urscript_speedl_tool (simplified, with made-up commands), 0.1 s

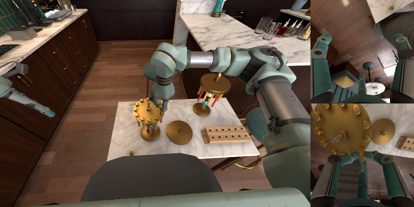R 31 424 342, -1 100 0, 95 1 -30, 13, tips 0 -16 146, 12 7 146, -12 7 146. L -415 301 207, 0 100 0, 100 0 6, 142, tips 0 82 147, 71 -41 147, -71 -41 147. Base. Camera 761, 0 76 64, 100 0 0

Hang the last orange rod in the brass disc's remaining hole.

right: speedl(in_tool([-0.002, 0.004, 0.095, 0.00, 0.00, 0.00]), a=5)
right: rq_move(255)
right: set_thumb([0.000, 0.000, 0.000])
right: set_index([0.000, 0.000, 0.000])
right: set_middle([0.000, 0.000, 0.000])
left: speedl(in_tool([0.000, 0.000, 0.000, 0.00, 0.00, 0.00]), a=5)
left: rq_move(0)
left: set_thumb([0.000, 0.000, 0.000])
left: set_index([0.000, 0.000, 0.000])
left: set_middle([0.000, 0.000, 0.000])
set_base([0.000, 0.000, 0.00])
